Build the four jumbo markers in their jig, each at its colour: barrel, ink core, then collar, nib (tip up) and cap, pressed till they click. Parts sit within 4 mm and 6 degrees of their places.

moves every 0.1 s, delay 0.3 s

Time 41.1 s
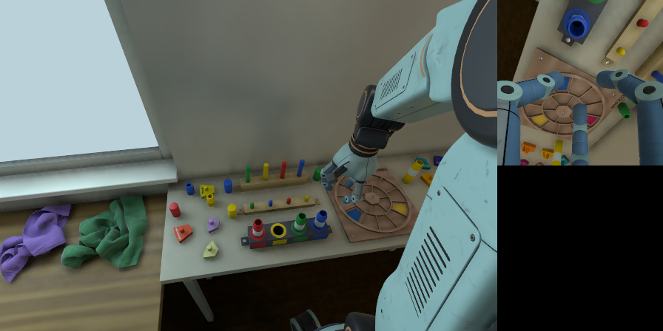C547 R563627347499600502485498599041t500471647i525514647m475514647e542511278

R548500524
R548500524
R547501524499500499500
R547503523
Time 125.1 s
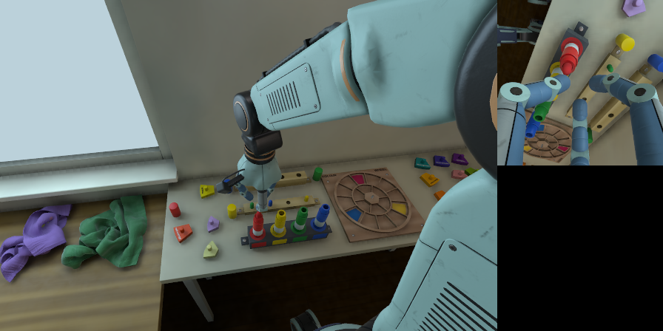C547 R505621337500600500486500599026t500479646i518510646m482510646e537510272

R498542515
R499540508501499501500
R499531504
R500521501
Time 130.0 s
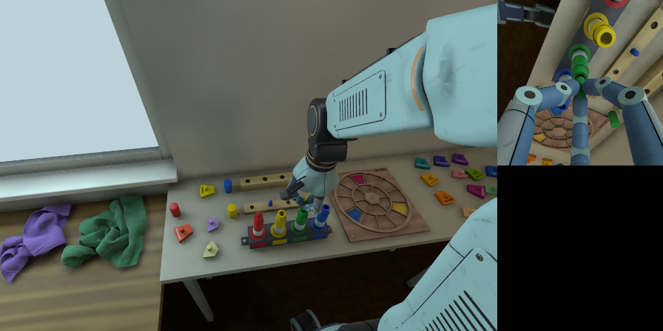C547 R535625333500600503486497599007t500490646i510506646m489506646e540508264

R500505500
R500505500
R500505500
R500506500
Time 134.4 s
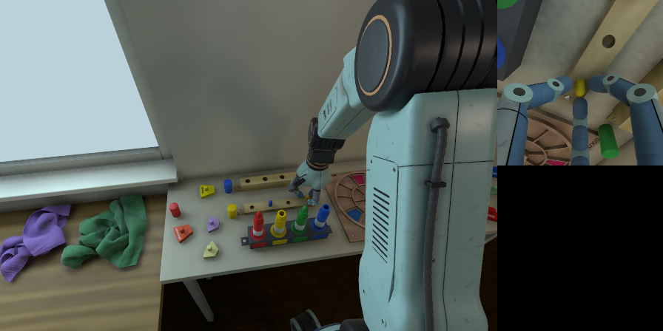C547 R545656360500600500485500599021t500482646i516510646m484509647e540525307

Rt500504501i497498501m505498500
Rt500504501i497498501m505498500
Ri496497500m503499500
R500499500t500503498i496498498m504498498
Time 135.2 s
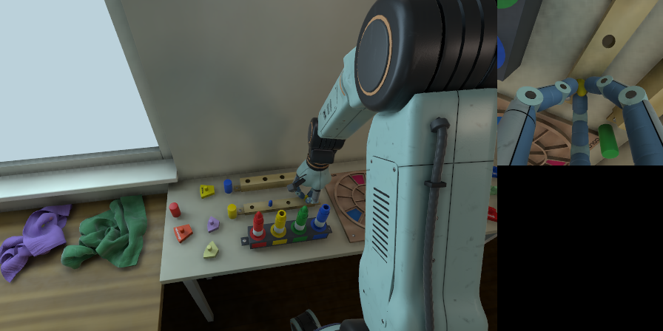C547 R545656360500600500485500599008t500489647i512507647m490506647e540525307

R487460485
R482463479t500509496i488493494m511494493
R478467475t500510495i487493493m513493492
R475472472i486492492
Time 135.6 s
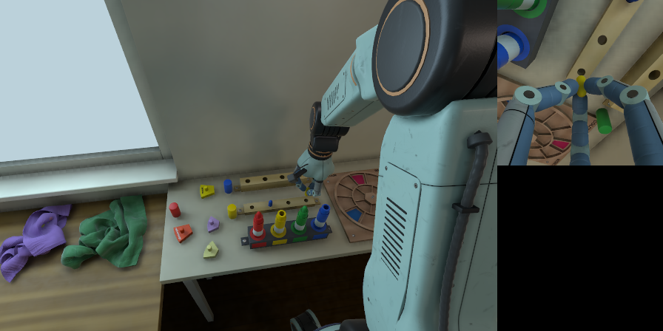C547 R543642358500600500486500599007t500489646i512507646m491505646e540519298

R473476469
R472480468
R474485470
R478491474
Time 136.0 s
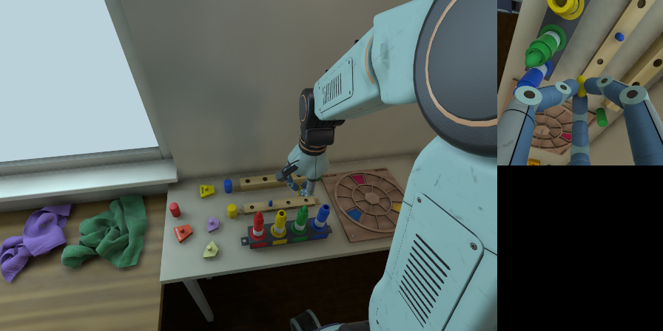C547 R533628346501600501486500599006t500490646i512507646m491505646e538512280

R483498481
R489503489
R495504495t500508496i488493494m511494494
Rt500507497i490494495m509495495
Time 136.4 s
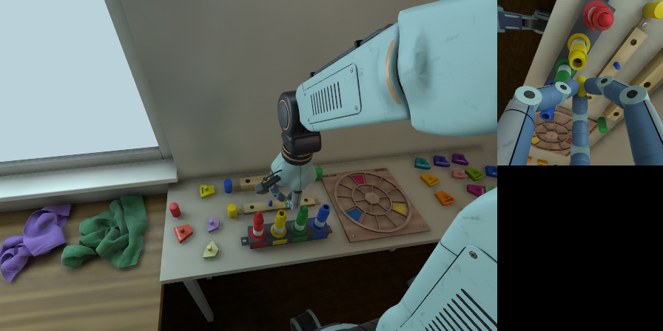C547 R522622334501600501485500599006t500490646i512507646m491505646e540509266

hold
hold
R501501500
R502503499500500502500
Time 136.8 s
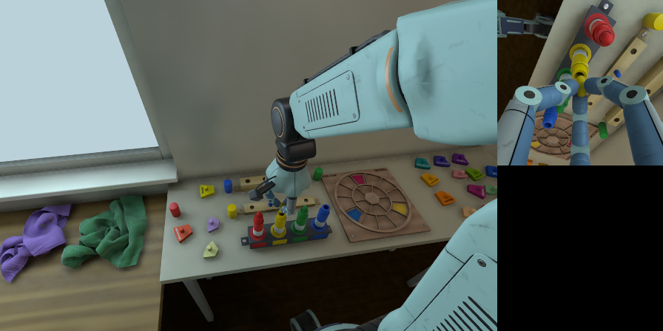C547 R520623332500600500485500599007t500489646i512507646m491505646e540509265

R502504499
R501505499501500501500
R500505499
R499505500500500500500
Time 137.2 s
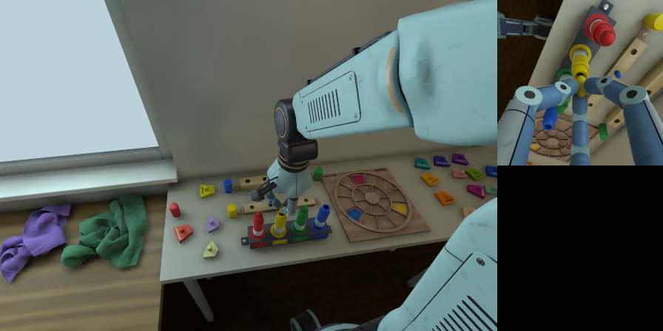C547 R521624331499600500486500599007t500489646i512507646m491505646e540509265

R500505500
R500505500
R500505500
R500506500
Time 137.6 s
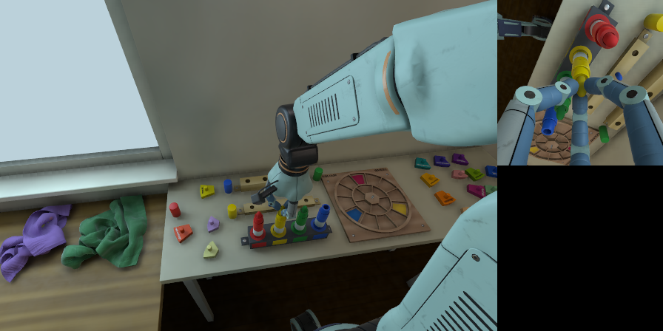C547 R521626331498600500486499599007t500489646i512507646m491505646e540509266

R500506500
R500505500
R500505500
R500507500t500508496i489494494m510495495
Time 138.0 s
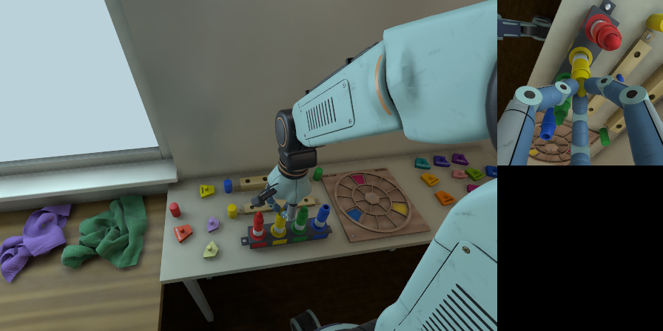C547 R521629331498600500486499599007t500489646i512507646m491505646e539509268

R500500500t500509495i487493492m512494493
Rt500510495i486492492m512493493
hold
hold
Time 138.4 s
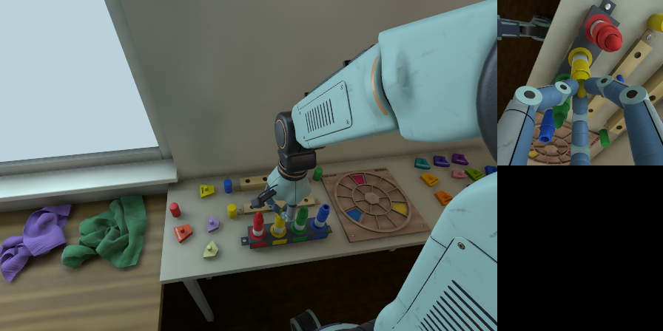C547 R521630331498600501486499599006t500490646i512507646m491505646e539509269

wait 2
Rt500509495i488493493m512494493
R500499500t500504498i494497497m505497497
R500498500t500499500i501500500m499500500
R500496500t500497500i502501500m498501500
R500489500t500496500i504502500m496502500
R500482502t500490500i508505500m491506500
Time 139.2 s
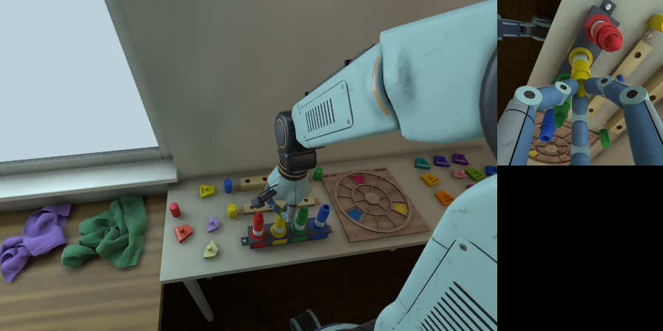C547 R521629331498600500486499599007t500489646i512507646m491505646e539509268

R498478512t500492500i506503500m492505500
R496482525i503502500
R494503534500500499500
R494525537
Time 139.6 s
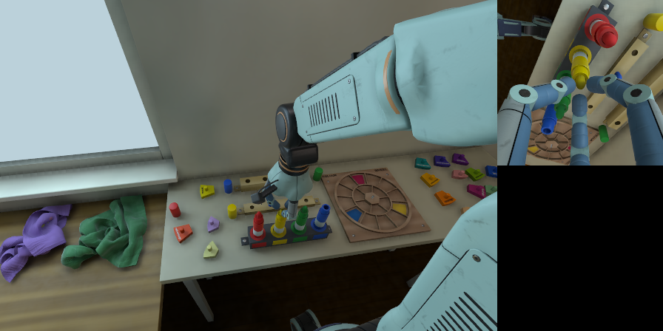C547 R521625332498600501486499599017t500484647i516509646m487507646e540509265

R494537534500500499500
R495541529
R496541523
R498538517
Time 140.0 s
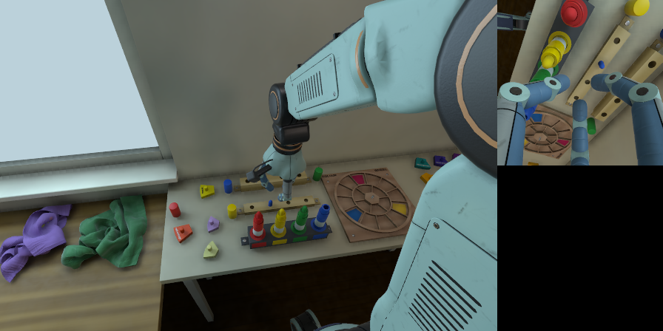C547 R519625345499600500486500599027t500479647i519511646m481510646e537511277

R499531510
R499521504
R499510500
R500503499
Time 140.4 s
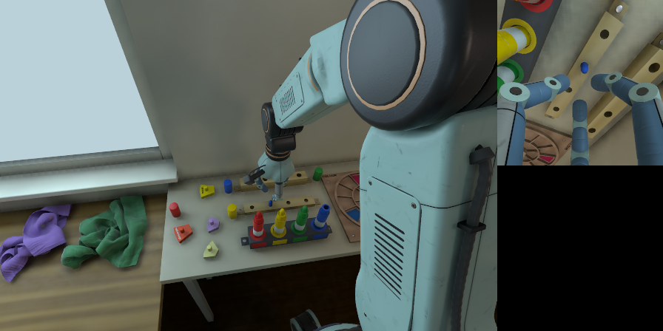C547 R517643355500600500485500599028t500479647i519511646m481510646e532519295

hold
hold
R500504500
R500508500
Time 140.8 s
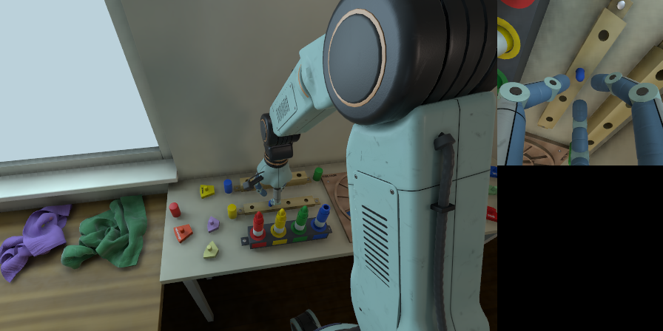C547 R517648356500600500486500599028t500479647i519511646m481510646e531521299

R499511500
R499513500
R500512500
R500510500t500505500i496498500m504498500
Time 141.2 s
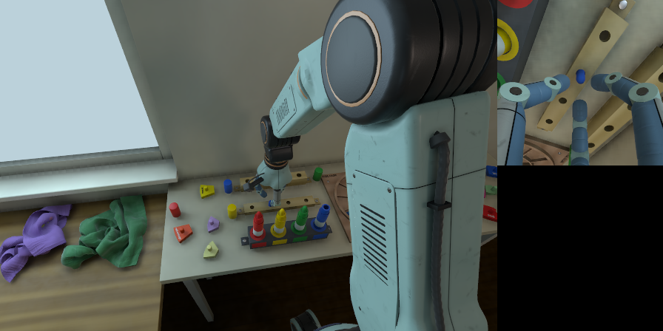C547 R517650356500600500486500599028t500479647i519511646m481510646e530522301

R501507500
R500504500t500505500i496498500m504498500
Rt500505500i496497500m504498500
R500500500t500505500i496497500m504498500
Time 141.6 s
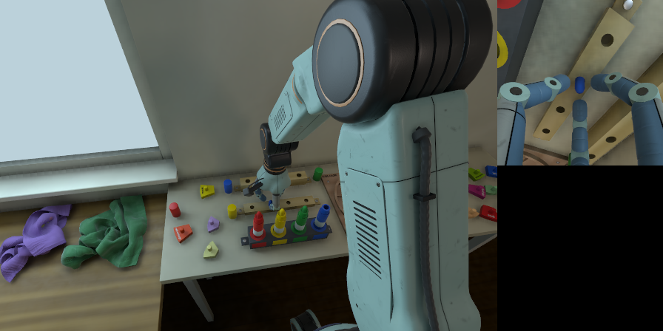C547 R517655356500600500486500599026t500480647i518511646m482510646e529524304

Rt500505500i496497500m504498500
Rt500505500i496498500m504498500
Rt500505500i495498500m504498500
Rt500502498i497498498m503498498
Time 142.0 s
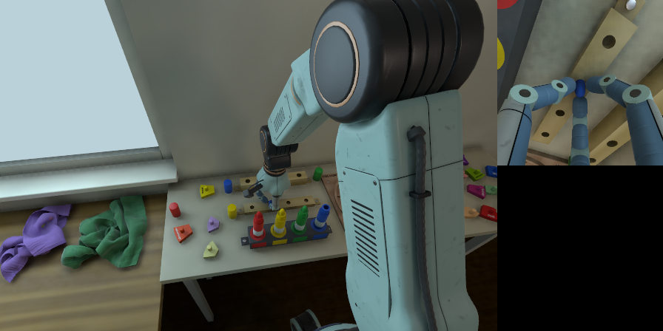C547 R517656356500600500486500599014t500486647i514508647m487508647e529525305

R500499500t500506496i492495495m508495495
R500491500t500510494i487492491m513492491
R501481500i486492492m514493492
R504470497i487493492m513493492
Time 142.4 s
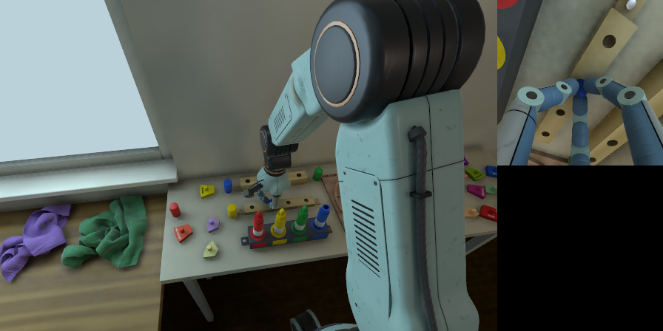C547 R517656356500600500486500599009t500489647i511507648m488507647e529525305

R509463494
R517460490
R523463485
R528468482
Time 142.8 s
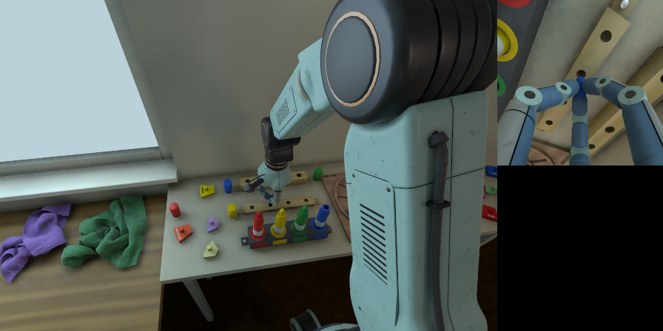C547 R517648356500600501486499599007t500490646i511506646m489506646e531521299

R532472480
R535476478
R537479477
R534486479
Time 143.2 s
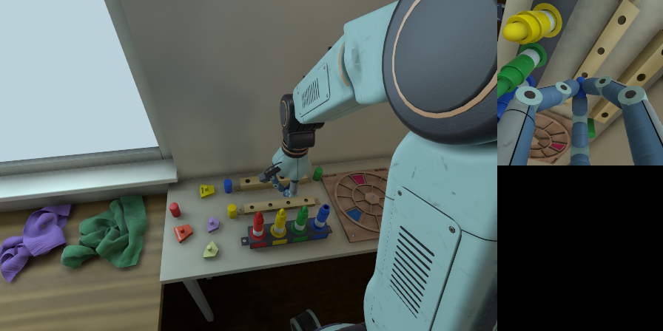C547 R527632350499600501486499599006t500490646i511506646m489506646e537513283

R530491482
R521498487
R513504492
R506504496
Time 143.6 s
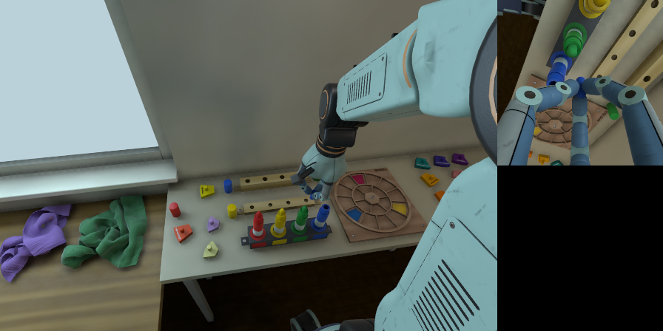C547 R543623340499600501486499599006t500490646i511506646m489506646e539509269

hold
R500500500
hold
R500501500
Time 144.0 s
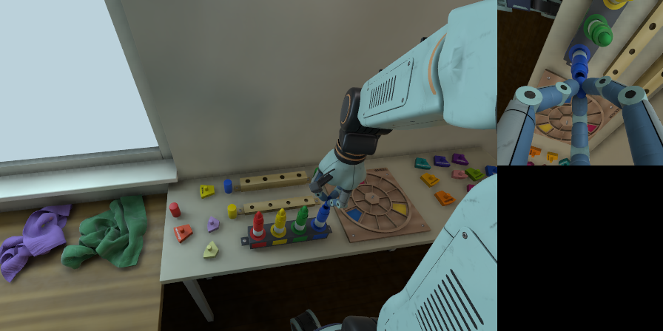C547 R549623336500600501486499599006t500490646i511506646m489506646e539509266

R500503500
R501505500501500501500
R501505500
R500505499
R500505500
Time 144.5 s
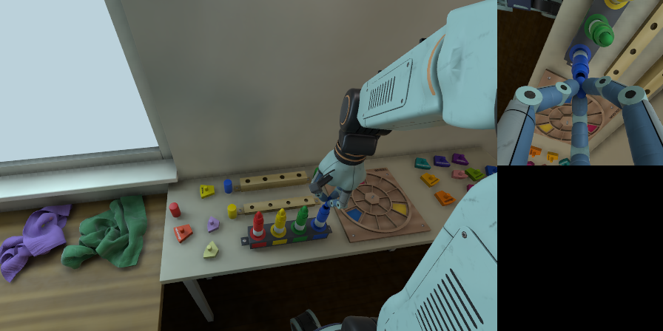C547 R549623336500600500486500599006t500490646i511506646m489506646e539509266

R500505500
R500505500
R500505500
R500505500
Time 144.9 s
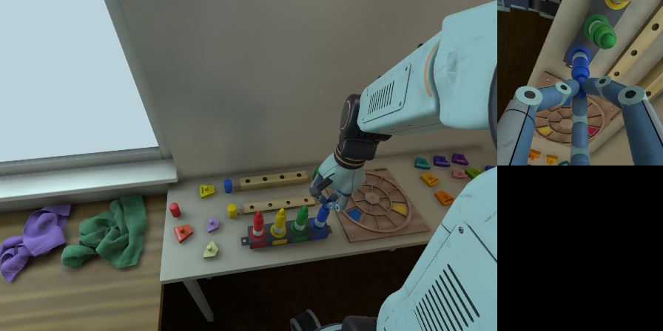C547 R549626336499600501486499599006t500490646i511506646m489506646e540509268

R500505500m513494493
R500505500
R500505500
R500505500
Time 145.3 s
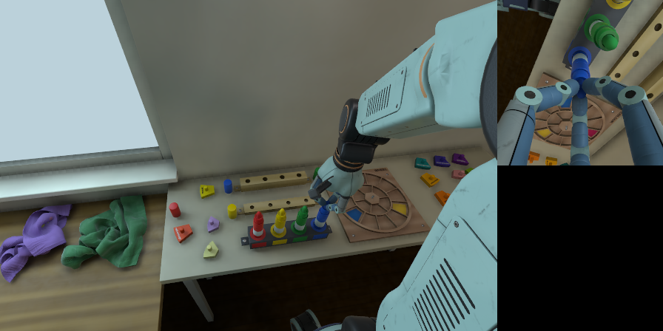C547 R549628336499600501486499599006t500490646i511506646m489506646e540509269

R500506500
hold
R500500500
hold
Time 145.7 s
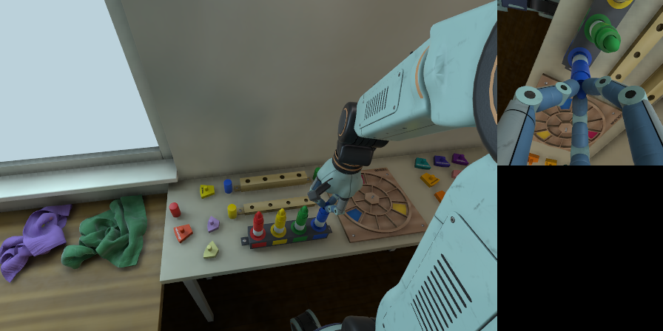C547 R549630336499600501486498599006t500490646i510505646m490506646e540509271

hold
hold
hold
hold
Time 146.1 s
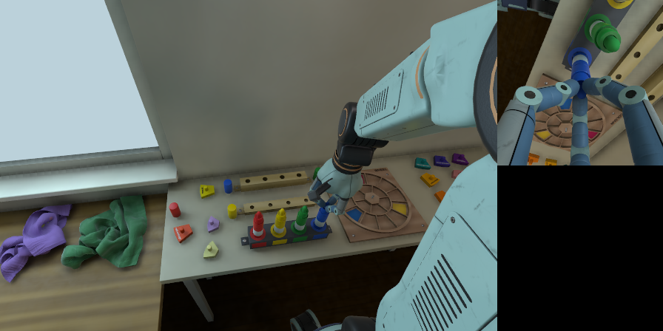C547 R549629336499600501486499599007t500490646i511506646m490506646e540509270

R500500500t500507496i491496495m509496495
Rt500502499i497499499m503499499
R500499500t500499500i501501500m499501500
R500497500t500499500m499500500
R500489501t500497500i502501500m498501500
R501481505t500494500i504502500m496502500
R504482521t500484500i513508500m487508500
R508489540i511507500m489507500
R510501550499500500500t500490500
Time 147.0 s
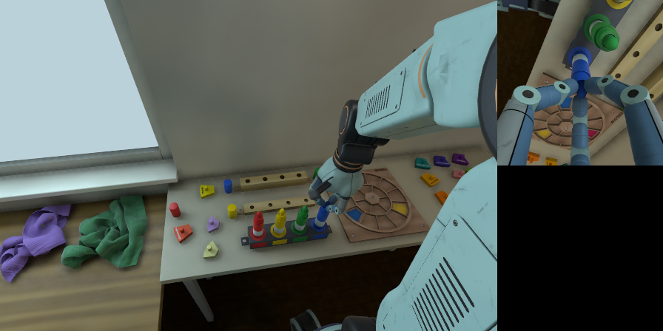C547 R549627336499600501486499599011t500488646i513507646m488507646e540509269

R510510551
R510516550500500499500
R510520548
R509524548
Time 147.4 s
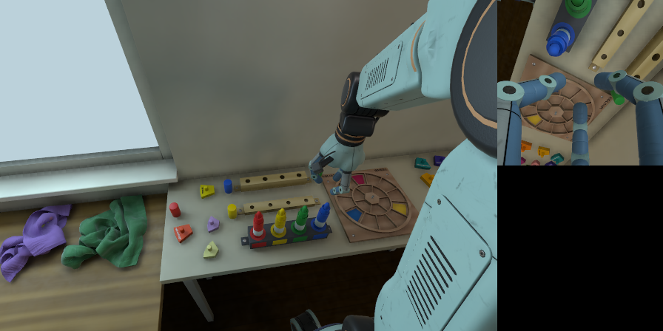C547 R552623350499600500486499599038t500473646i523514646m477514646e541511279

R509527545
R508531538
R506533530
R503528519
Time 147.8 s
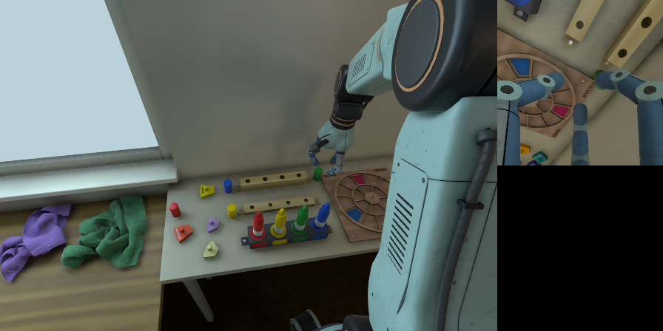C547 R557631372500600499486501599040t500472646i524514646m476514646e544520301

R501521509
R500511502
R500503500
hold
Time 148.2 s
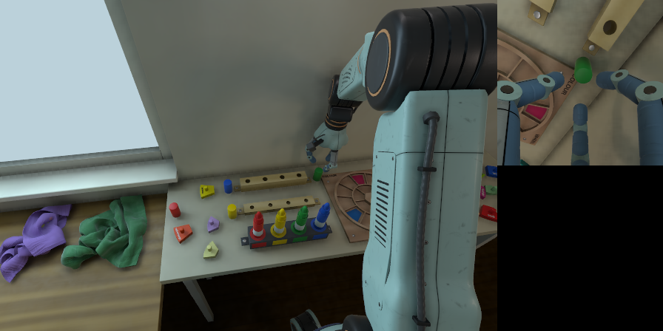C548 R560644385500600499486501599040t500472646i524514646m476514646e547531316

hold
R500505500
R499510500
R499514500
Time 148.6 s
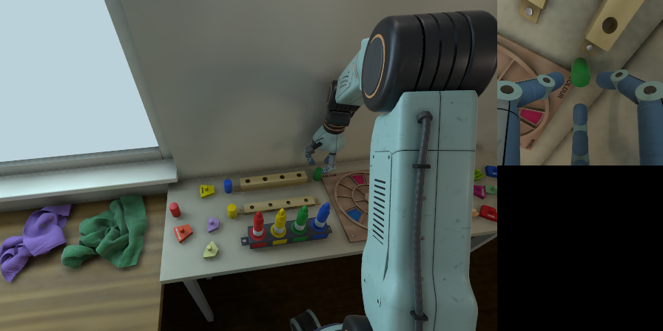C547 R560647386500600500486500599040t500472646i524514646m476514646e547532317

R500516500
R500515500
R500512500t500504500i497498500m503498500
R500508500
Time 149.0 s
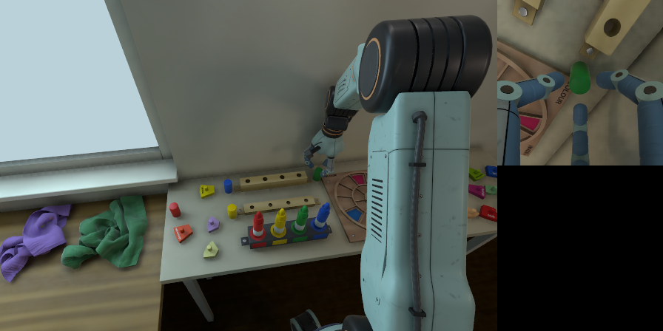C547 R559652386500600500486500599040t500472646i524514646m476514646e547534319

R500505500t500504500i497498500m504498500
Rt500504500i496498500m504498500
Rt500504500m504498500
Rt500504500i496498500m504498500
